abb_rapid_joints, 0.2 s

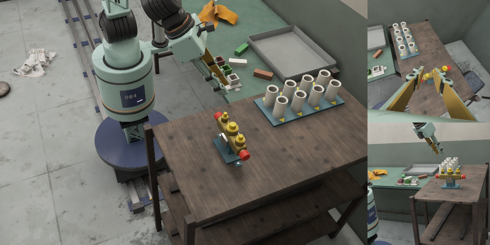R joints -2 9 119 44 42 92, 665 183 276, 27 48 -84, 87 -50 -1, 35. Torso joints 27. Base. Camera 1404 -266 1035, -62 26 -74, 39 92 0
MoveAbsJ [-2.3,8.8,118.9,44.0,42.3,91.7], vmax, fine, tool0;
g_MoveTo 35.0;
Set_torso [26.6];
Set_base [0.0,0.0,0.0];

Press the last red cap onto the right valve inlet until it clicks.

Stop;
